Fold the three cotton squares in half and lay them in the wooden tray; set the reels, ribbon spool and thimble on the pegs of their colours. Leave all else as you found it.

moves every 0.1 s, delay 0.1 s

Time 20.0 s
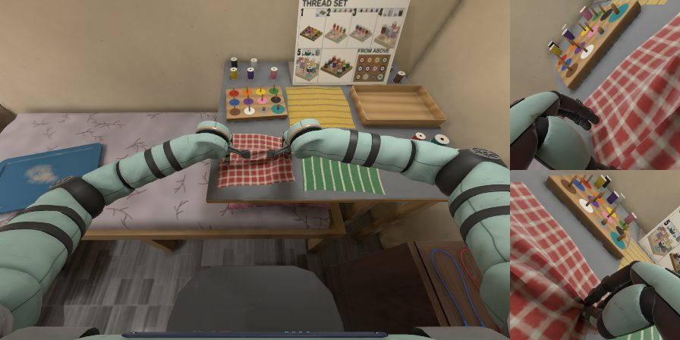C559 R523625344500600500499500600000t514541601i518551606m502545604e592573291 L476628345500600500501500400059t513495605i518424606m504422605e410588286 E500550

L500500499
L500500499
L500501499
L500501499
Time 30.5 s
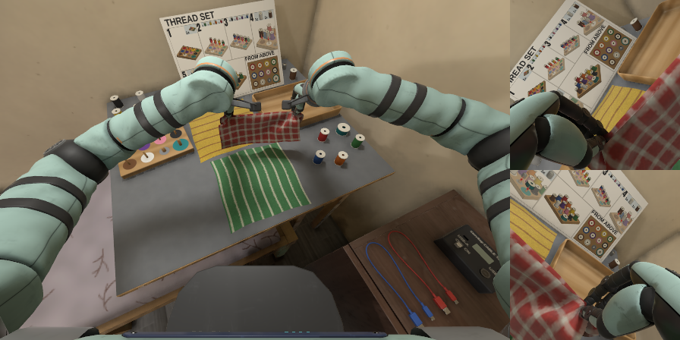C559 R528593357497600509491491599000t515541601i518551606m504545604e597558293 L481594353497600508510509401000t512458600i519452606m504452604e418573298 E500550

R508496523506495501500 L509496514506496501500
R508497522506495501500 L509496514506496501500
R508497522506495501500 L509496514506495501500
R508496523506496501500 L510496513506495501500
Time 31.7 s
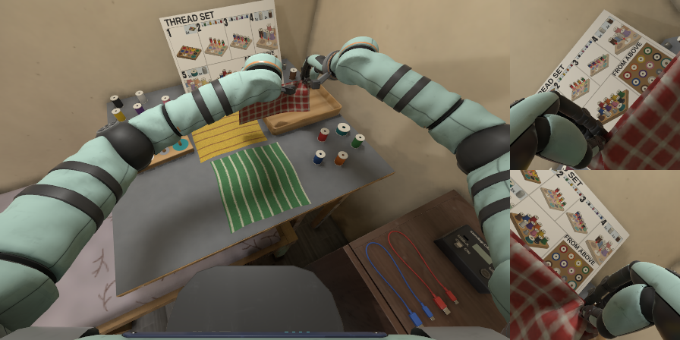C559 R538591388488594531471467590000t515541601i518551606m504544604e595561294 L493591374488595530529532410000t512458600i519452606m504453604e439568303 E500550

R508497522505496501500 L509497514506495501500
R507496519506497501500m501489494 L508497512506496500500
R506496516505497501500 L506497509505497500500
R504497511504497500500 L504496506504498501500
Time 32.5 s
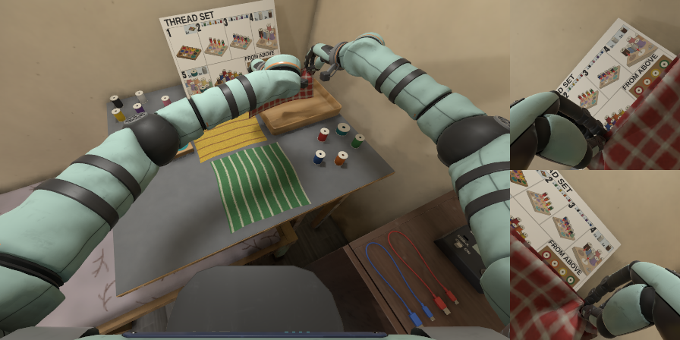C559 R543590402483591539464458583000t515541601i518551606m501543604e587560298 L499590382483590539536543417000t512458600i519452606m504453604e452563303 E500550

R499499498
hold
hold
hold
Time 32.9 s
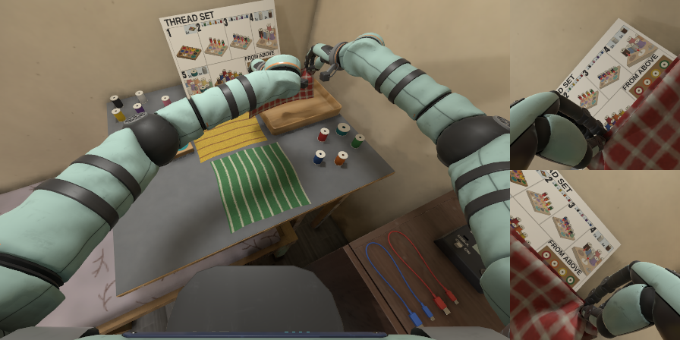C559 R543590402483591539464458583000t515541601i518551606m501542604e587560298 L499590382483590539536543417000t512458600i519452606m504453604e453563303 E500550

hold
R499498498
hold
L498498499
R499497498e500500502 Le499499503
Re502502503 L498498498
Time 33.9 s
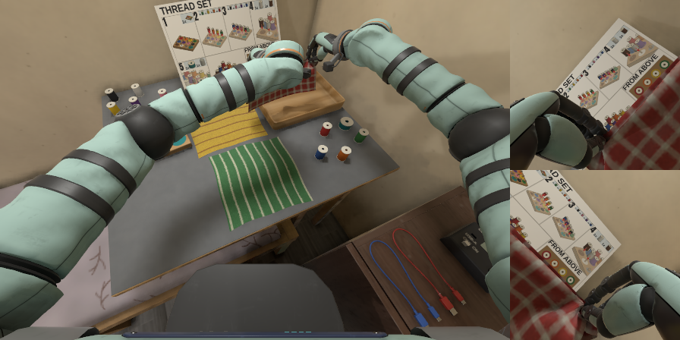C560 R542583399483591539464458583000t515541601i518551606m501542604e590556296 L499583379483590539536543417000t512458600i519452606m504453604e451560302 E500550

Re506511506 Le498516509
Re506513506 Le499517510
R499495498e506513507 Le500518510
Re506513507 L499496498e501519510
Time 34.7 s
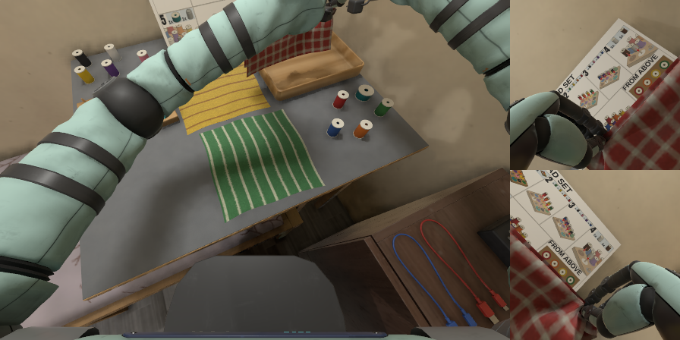C566 R542559386483591539464458583000t515541601i518551606m501542604e597544289 L499559367483591539536542417000t512458600i519452606m504453604e451554299 E500550

Re503514508 Le504518510
R500496498e502512508 Le504516509
Re501511507 L499498498e505514508
R499498498e500511507 Le504513507
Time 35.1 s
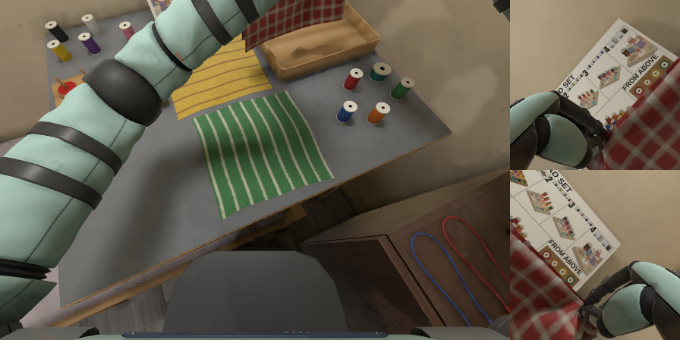C569 R542548380483591539464458583000t515541601i518551606m501542604e599538285 L499548360483591539536542417000t512458600i519452606m504453604e453551296 E500550

Re499509506 L498500498e503510505
Re499507505 Le502508504
R500498498 L499499498
hold
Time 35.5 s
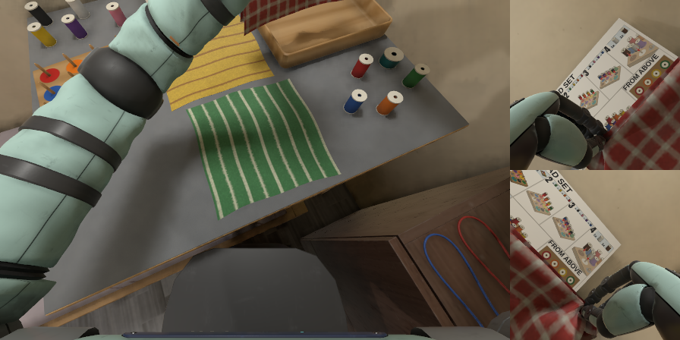C571 R542543377483591539464458583000t515541601i518551606m501542604e600535283 L499542358483590539536543417000t512458600i519452606m504453604e454549295 E500550

hold
hold
hold
hold
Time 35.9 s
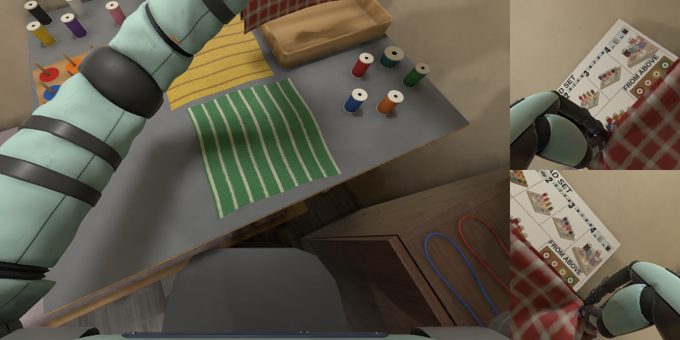C571 R542543377483591539464458583000t515541601i518551606m501542604e600535284 L499542358483590539536543417000t512458600i519452606m504453604e454549295 E500550

R499499499 E500497
E500479
E500452
E500428
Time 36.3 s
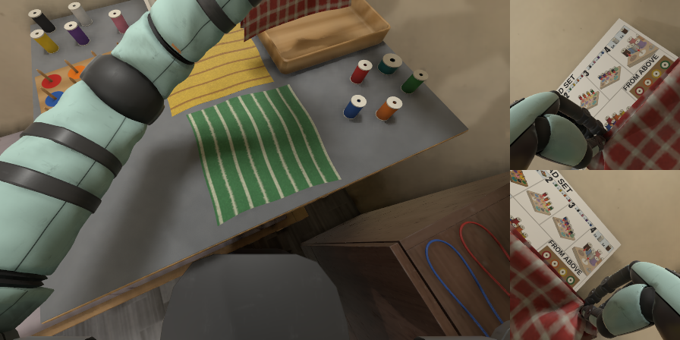C566 R542544375483591539464458583000t515541601i518551606m501542604e600537282 L499544356483590539536543417000t512458600i519452606m504453604e454550294 E500545

E500421
E500437
hold
hold
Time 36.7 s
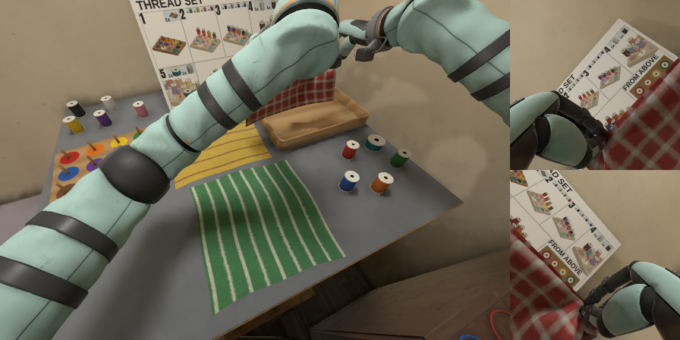C551 R542549371483591539464458583000t515541601i518551606m501542604e600542277 L499549351483590539536543417000t512458600i519452606m504453604e454555289 E500530

hold
hold
hold
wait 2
R504499503501500501500 L503500503501500500500
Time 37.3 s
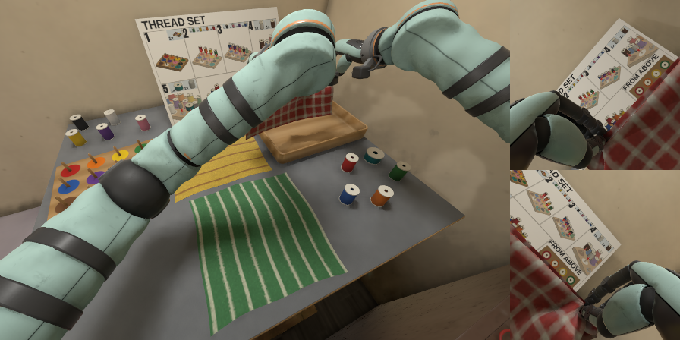C549 R542550370483591539464458583000t515541601i518551606m501542604e600543277 L499550351483590539536543417000t512458600i519452606m504453604e454556288 E500528

R510499508503500501500 L508500508503500501500
R514499512505500502500 L513500512504500502500
R517500515506500502500 L516501515505500502500
R517500516506501502500 L516501516506501502500
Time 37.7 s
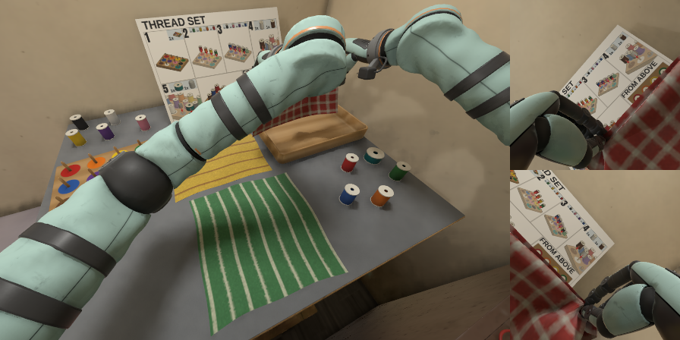C549 R548550376480587544464451580000t515541601i518551606m501542604e600545277 L504550357480588544536548420000t512457600i519452606m504453604e458550288 E500528

R515500516506501503500 L514500516506501502500
R514500515506500503500 L512500515506500502500
R513500514506500502500 L511501514507500502500
R511501513506501502500 L510501513507501502500
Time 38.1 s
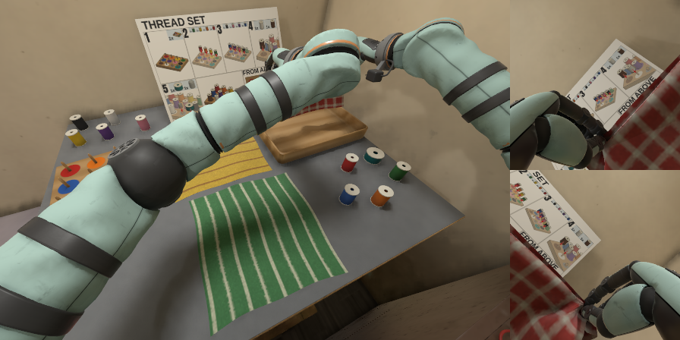C549 R555551383477583551467444576000t515541601i518551606m501542604e598548278 L511551364477583551534556425000t513458600i519452606m504453604e465545286 E500528

R509501512507501503500 L507501512506501502500
R506501511507500503500 L505501511506501502500
R504501509506500502500 L503502510507501502500
R502501508506500502500 L501502508507500503500
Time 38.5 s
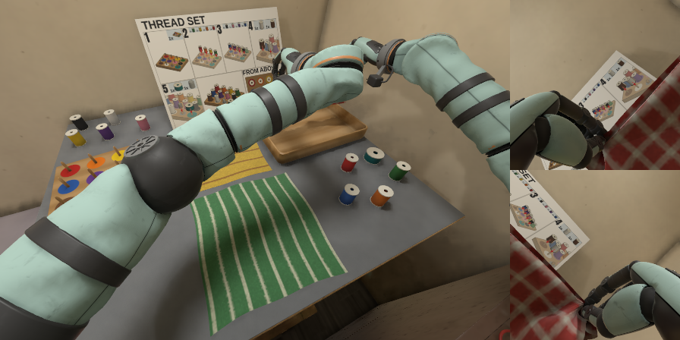C549 R558552389474577559469436570000t515541601i518551606m501542604e596551279 L514551370475577559531564430000t512458600i519452606m504453604e471543284 E500528

R499502507506500503500 L498503507506500503500
R498505507505500502500 L496505507505501502500
R496508507503501501500 L495508507
R495513506502501501500 L494514506502500500500
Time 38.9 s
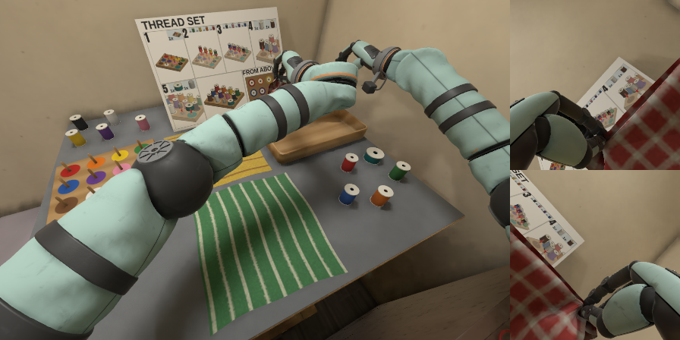C549 R558555394472572564471430566000t515541601i518551606m501542604e592555281 L514554374472572564529569434000t512458600i519452606m504453604e474544282 E500528

R495517505 L494518505502500500500
R496519504502500500500 L494520505502500501500
R497517502 L495519502
R499514497499500499500 L497516497499500499500
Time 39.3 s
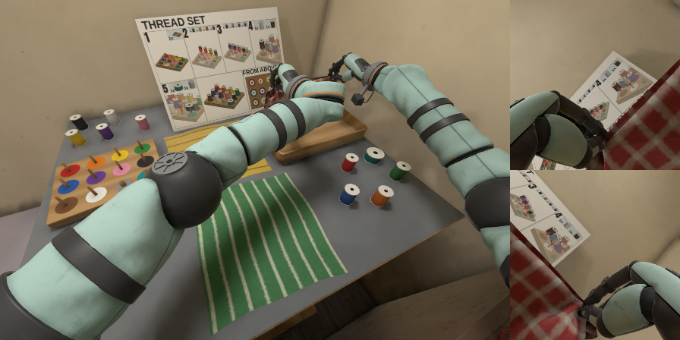C549 R557563396471570565472429564000t515541601i518551606m501542604e588560282 L513562377471570565528571436000t512458600i519452606m504453604e476547281 E500528

R501510492496500499500 L499513492496500498500
R503507487495500498500 L502510486495500498500
R504507483494500497500 L503508483494500498500
R504506484494500497500 L502508485494500497500
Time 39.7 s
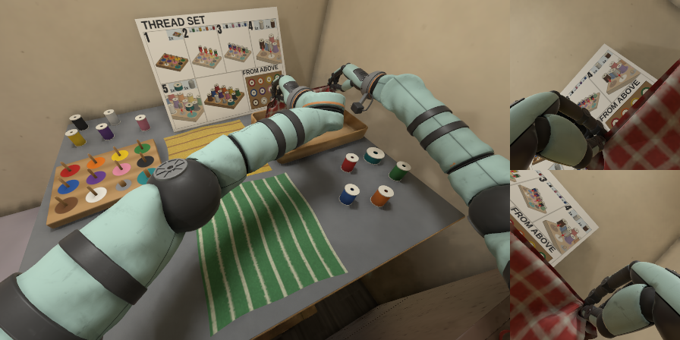C549 R558568393473574561470433568000t515541601i518551606m501542604e591561280 L514567374473575561530567432000t512458600i519452606m504453604e475550282 E500528

R504505486494500497500 L502506487494500497500
R503504488494500497500 L502506488494500497500t505475484
R503503489494500497500 L501504489494500498500e498500502
R503502490494500498500e505495499 L501503491495500498500e499498502
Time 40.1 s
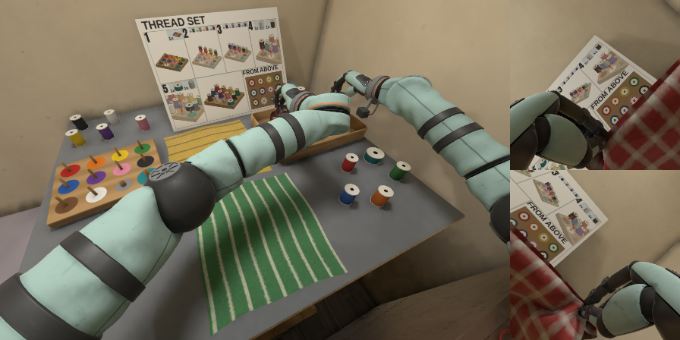C549 R560571387477581554467442574000t515541601i518551606m501542604e597560277 L516571368477582553533558425000t512457600i519452606m504452604e472551283 E500528

R502501492495500498500e502494500 L500502493496500498500m500510495e501500500
R501499494496500498500 L500500493496500498500t505475483
R500498494 L499499494497500499500i496530484
hold
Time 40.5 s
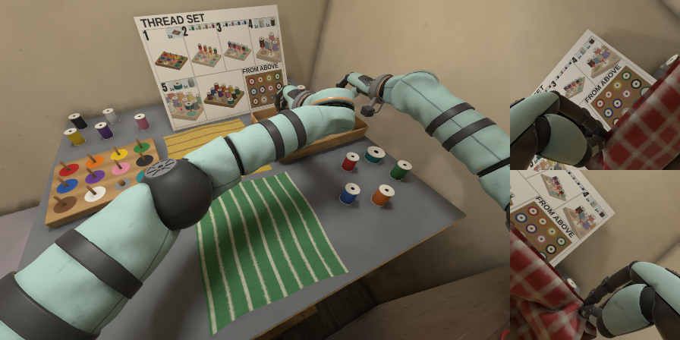C549 R561572385479584549466446577000t515541601i518551606m501542604e599557276 L517571366479585548534553422000t512457600i519452606m502453604e472551283 E500528

L498499498
Lm502511495
hold
Lt506475483
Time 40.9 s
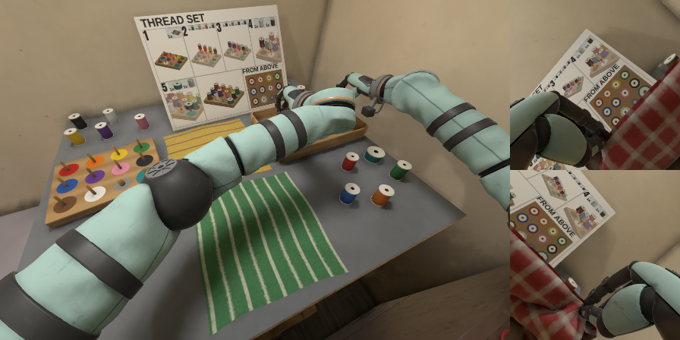C549 R561572385478585549466447577000t515541601i518551606m501542604e599557276 L517572366479585548534553422000t512457600i519454606m504452605e472551283 E500528

Lm500512494
hold
Lt506475483
Li496528484
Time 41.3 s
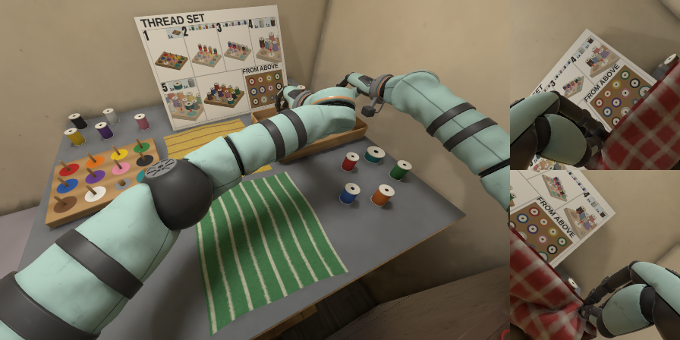C549 R561572385478585549466447577000t515541601i518551606m501542604e599557276 L517572366479585548534553422000t511457600i519454606m502452605e472551283 E500528

Lt507475483
hold
Rm503490494
hold
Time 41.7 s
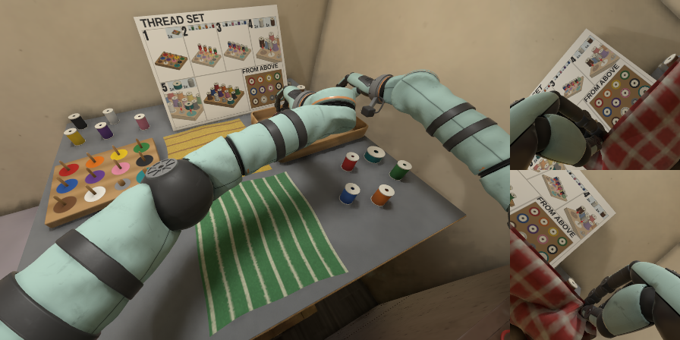C549 R561572385478585549466447577000t515541601i518551606m502542604e599557276 L517572366479585548534553422000t510456600i519455606m502451606e472551283 E500528

Lt508475483
Li496527484
hold
Lm503514492
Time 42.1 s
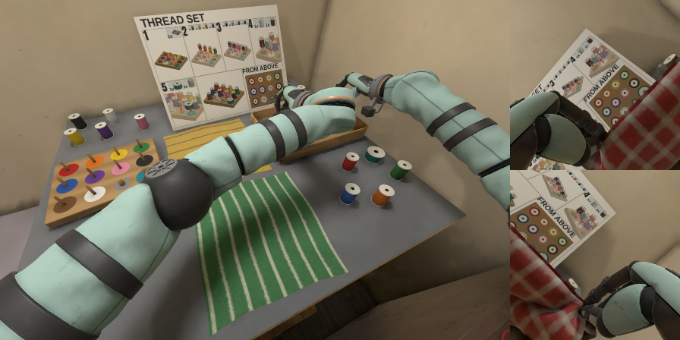C549 R561572385478585549466447577000t515541601i518551606m502542604e599557276 L518572366479585548534553422000t509456600i519456606m502451606e472551283 E500528

hold
hold
hold
hold
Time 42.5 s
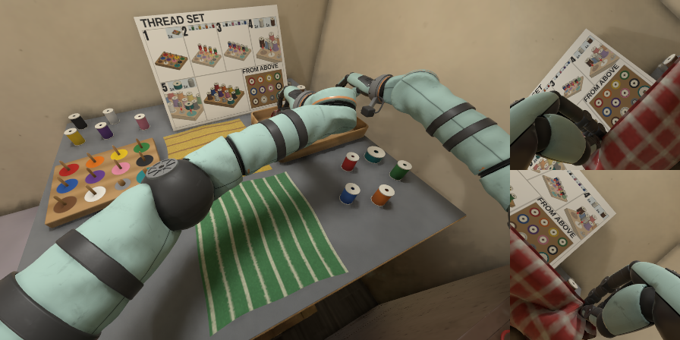C549 R561572385478585549466447577000t515541601i518551606m502542604e599557276 L518572366479585548534552422000t510454599i519457605m508448607e472551283 E500528

hold
Lt508477484
hold
Li496524486
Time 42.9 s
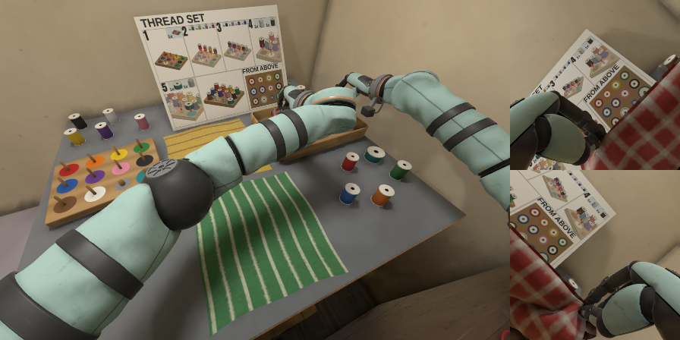C549 R560572385478585549466447577000t515541601i518551606m502542604e599557276 L518572366479585548534553422000t509453599i519459605m508447607e472551283 E500528

hold
hold
hold
Li496524485
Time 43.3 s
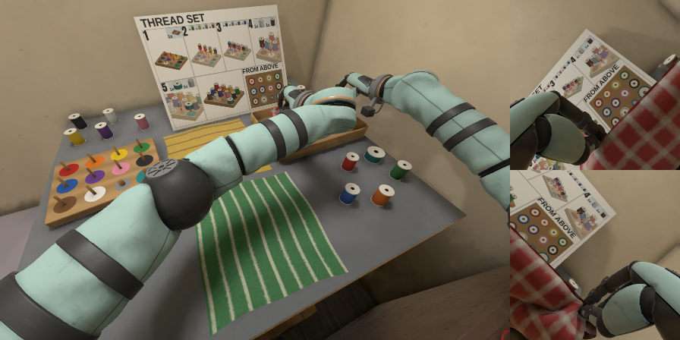C549 R560572385478585549466447577000t515541601i518551606m502542604e599557276 L518572366479585548534552422000t509453599i518459605m509446607e472551283 E500528

hold
hold
R502498499
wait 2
R503499496498501499500 L497500496499500499500
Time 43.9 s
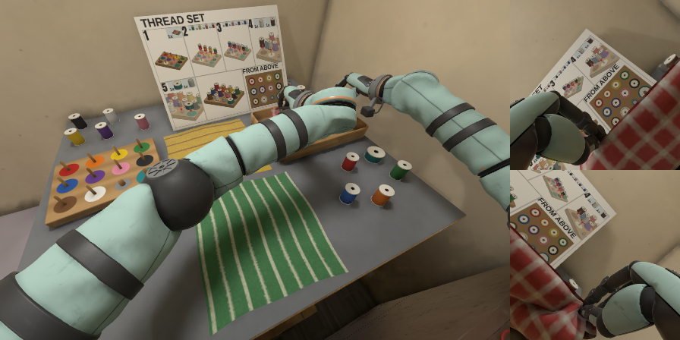C549 R560573385478585549466447577000t515541601i518551606m502542604e599557276 L518572366479585548534553422000t508453599i518460605m509446607e472551283 E500528

R504500493497501498500 L497502493497500499500
R505502491495501498500 L498504490496500498500
R506504489494501497500 L499506489495500498500
R506504489494501497500t503527482 L499507489494500498500t509479485
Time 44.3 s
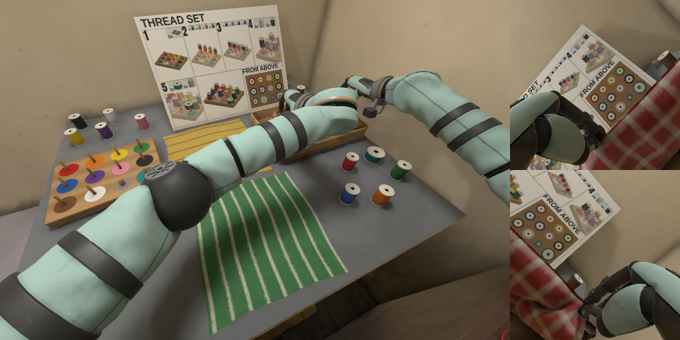C549 R562575381481588543465453581000t516541601i518551606m502542604e601556274 L519574362482588543535547419000t508452598i518460605m509446607e472553283 E500528

R506504490494501497500 L499506489494500498500
R506505491494501497500 L499506490494500497500
R506506491493501497500i498471485 L500507490494500497500
R506506492493501496500 L500508490494500498500
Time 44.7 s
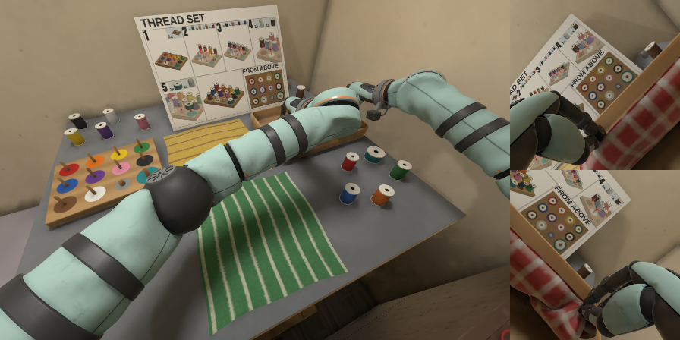C549 R563578377484592535463462585000t516541601i518551606m502542604e603555273 L520578358486593535537538415000t508452598i518460604m509446607e472555283 E500528

R506507492494500496500 L499508491494500498500
R506508493494500497500 L499509492494500498500
R505508494494501497500 L499510493494500498500
R504508495494501497500 L498509494495500498500
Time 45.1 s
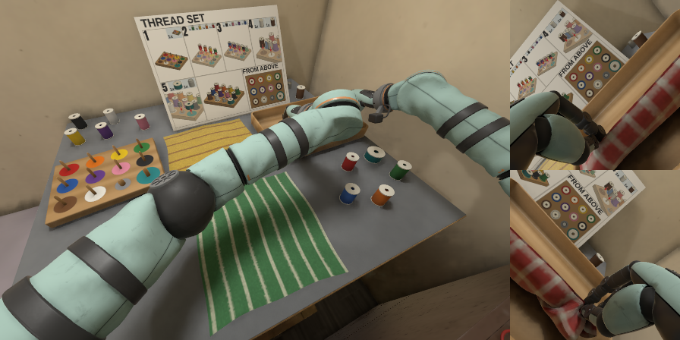C549 R565582375488595527461470587000t516541601i518551606m502542604e603555273 L522582356488595527538530412000t508452598i518460604m509446607e472556282 E500528

R504508496495501497500 L497507495495500498500i497522486
R503506497496501498500 L497506496496500498500
R503503498 L496504497498500499500
R503500499499501499500 L496502498
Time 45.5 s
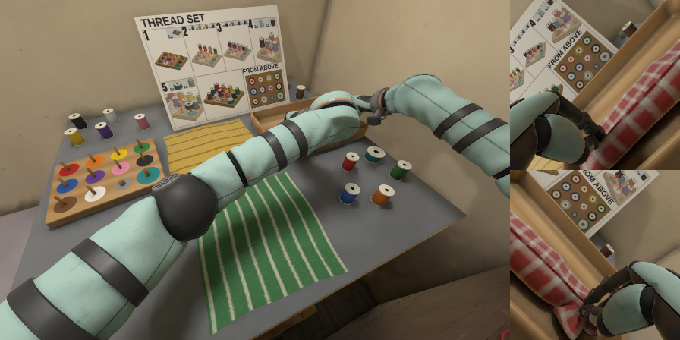C549 R565586373490597521461477589000t516541601i518551606m502542604e602555274 L522586354491597521539523411000t508452598i518460604m509446607e472557282 E500528

hold
R503498499
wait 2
R499498498500500500500 L498498498
hold
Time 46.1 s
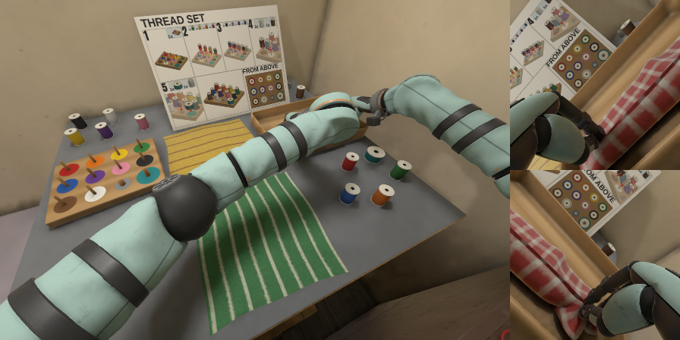C549 R565586373490597520461478589000t516541601i518551606m502542604e602555274 L522586354491597521539523411000t508452598i518460604m509446607e473557282 E500528

hold
Rt503527482
R499498498500500500500 L498498498
hold
hold
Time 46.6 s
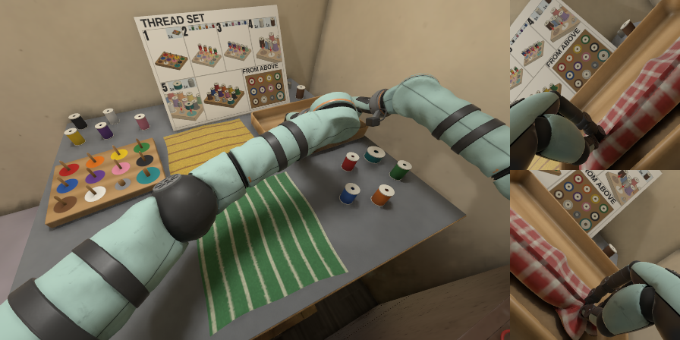C549 R564586373490597520460477589000t516541601i518551606m502542604e602555274 L522586354491597521539523411000t508452598i518461604m509446607e473557282 E500528

hold
R499498498500500500500 L498498498
hold
Lt510480486
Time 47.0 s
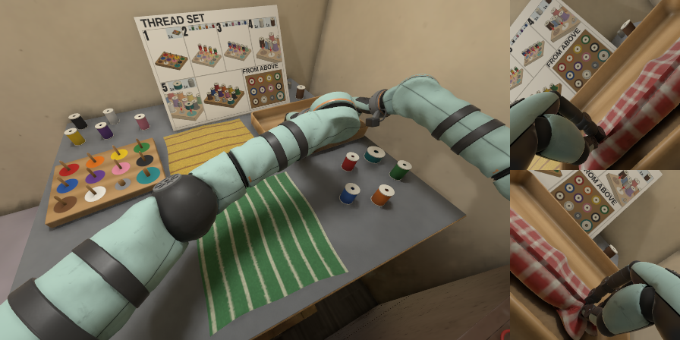C549 R564587372489597520460477589000t516541601i518552606m502542604e602555274 L522586354491597521539523411000t507452598i517463603m509447607e473557282 E500528

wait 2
Rt502524484i498473487m502492495 Lt509483489i498517490m495517492
Rt500509494i499485493m501501498 Lt507499499i499503497m495510494
Rt498487502i499502498m501513501 Lt504521505i500487501m496499497
Rt497477503i499509499m500514501 Lt503529506i501480502m498493498
Rt496475504i499511500m500516501 Lt508532507i501475503m498492499
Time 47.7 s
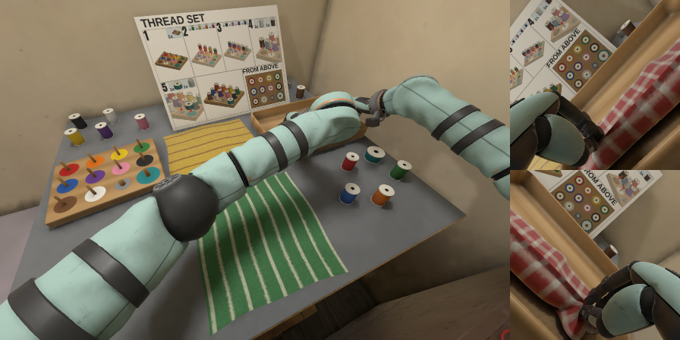C549 R564587372490597520460477589001t515537602i518551605m504550604e602555274 L522586354491597521539523411000t506458599i517458603m505446605e473557282 E500528

Rt498484502i500508501m500509501 Lt507524503i501481501
Rt499494500m500504500 Lt503508501i500494500m499498500
Rt501500500 Lt500499500
Rt500501500 Li500503500
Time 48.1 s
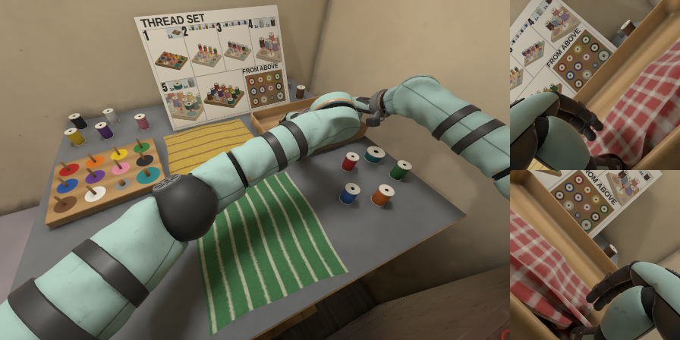C549 R564586372490597520460477589031t512517604i517561606m504561605e602555274 L522586354491597521539523411035t513485604i518437605m503439605e473557282 E500528

hold
hold
hold
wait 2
R498498498500501499500 L498498497
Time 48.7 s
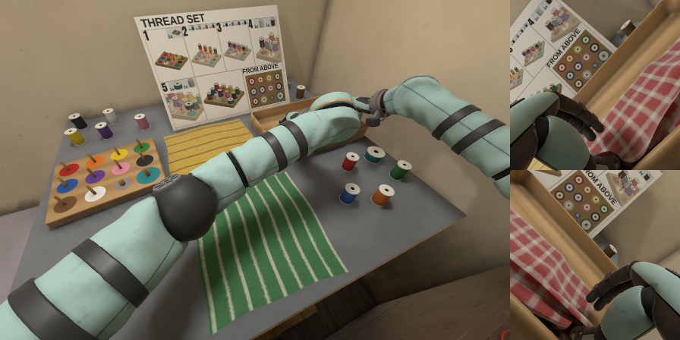C549 R564586372490597520460477589030t513518604i517561606m504561605e602555274 L522586354491597521539523411030t513482604i518440605m503439605e473557282 E500528

L497498497
R498497498500501499500
hold
hold
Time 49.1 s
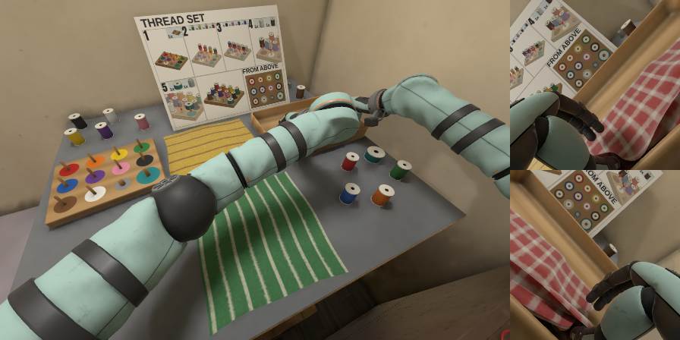C549 R564586372491598520461478590030t513518604i517561606m504561605e603555274 L522586354491597521539523411030t513482604i518440605m503439605e472558282 E500528

R504493501 L497494498
R509487502 L496489498
R507482502 L497484498
R504479501 L498480498499499500500
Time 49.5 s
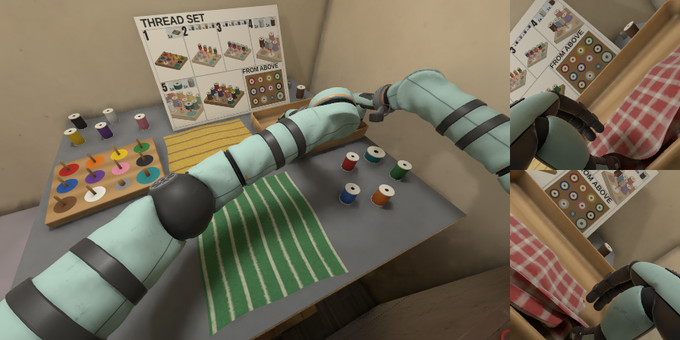C549 R567583373491598520461478590030t513518604i517561606m504561605e602554274 L521583354491597521539523411030t513482604i518440605m503439605e472557282 E500528

R502479500 L497479498
R501479499 L497479497
R500480498 L496480496499500500500
R500479497499500499500 L495481495498500499500
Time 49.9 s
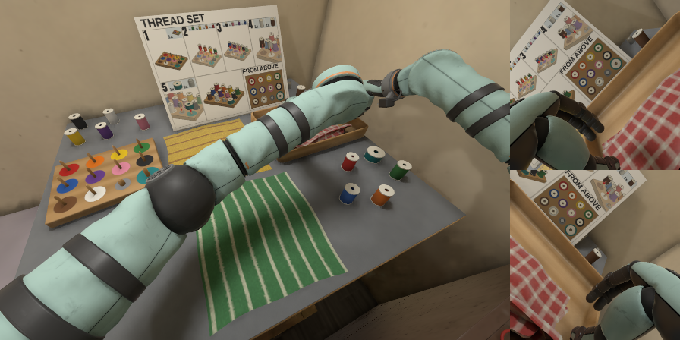C549 R568574374491598520461478590030t513518604i517561606m504561605e602549275 L521574354491598519540521411030t513482604i518440605m503439605e472552283 E500528

R500480495498500499500 L494481492
R500481494498500499500 L492481490499500499500
R500483493498500499500 L492484490498500499500
R500485494 L492486490
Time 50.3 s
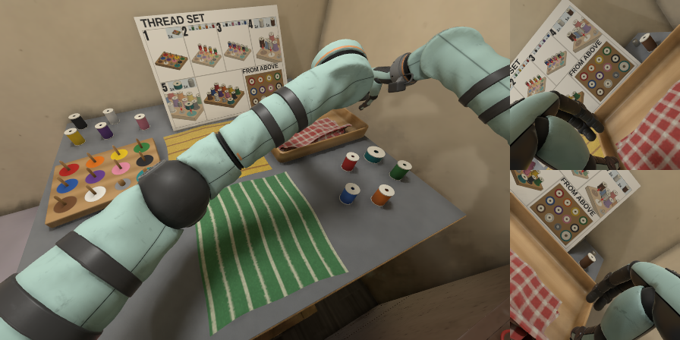C549 R568566372493598517461481590030t513518604i517561606m504561605e602545275 L518567351493598517540518410030t513482604i518440605m503439605e470552284 E500528

R500489495 L493489491499500500500
R499492496499500499500 L495493493e496497502
R499495497 L497496496e498496502
hold
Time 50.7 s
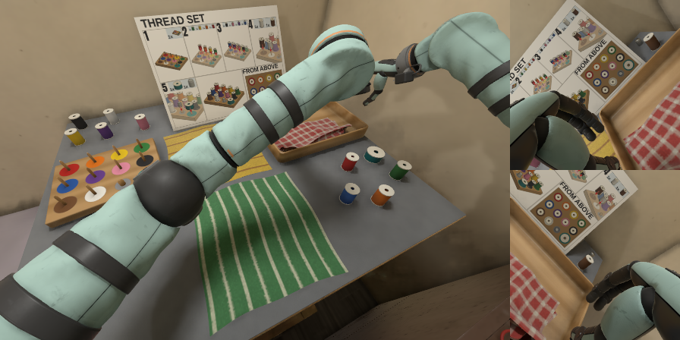C549 R569563371493599516461483590030t513518604i517561606m504561605e602543275 L517564348493598516540518410030t513482604i518440605m503439605e469553284 E500528

hold
hold
R499499498 L498499498
R499507499e496515506 L498507499499500500500e501508502
R499518501499500500500e497532510 L499518500e501521506
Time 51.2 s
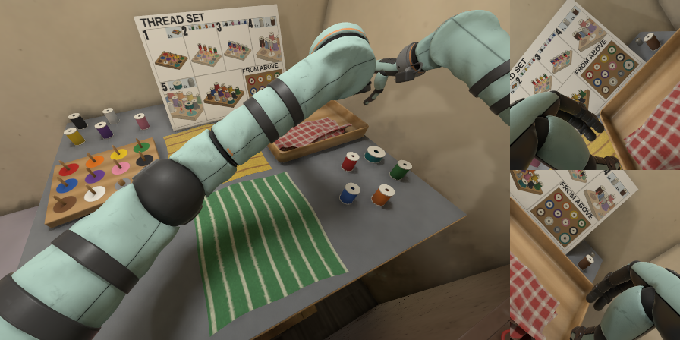C549 R569563370493599516461483590030t513518604i517561606m504561605e602545275 L516564348493598516540517410030t513482604i518440605m503439605e469554284 E500528

R499525502e499541511 L499524501499500500500e502532510
R499520501e502539510 L499520500e503534510
R499509498501500500500e503530508 L499510497e504527508
R499497495e500517505 L499498494502500500500e503513504
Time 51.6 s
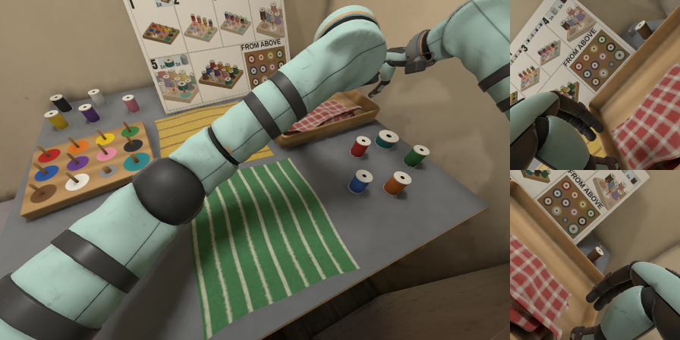C553 R568561363493599514461484591030t513518604i517561606m504561605e603547271 L516561341493599514539516409030t513482604i518440605m503439605e470554280 E500528

R499491494501500500500e497506503 L499493494
L498495495
L498500497
hold
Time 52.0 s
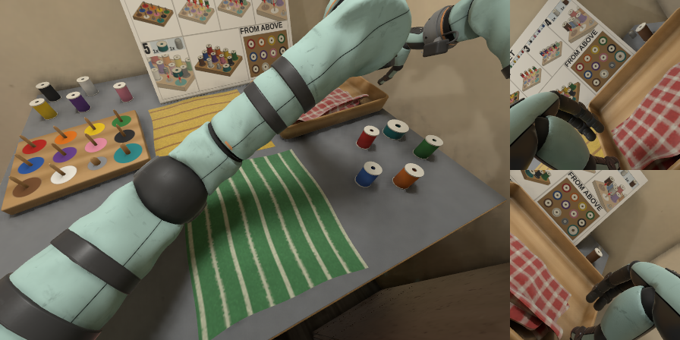C553 R569556361493598516461483590030t513518604i517561606m504561605e604546270 L517557339493598516539517410030t513482604i518440605m503439605e470553280 E500528

hold
R499498499 L499498498e494493504
Le487484508
Le484477509
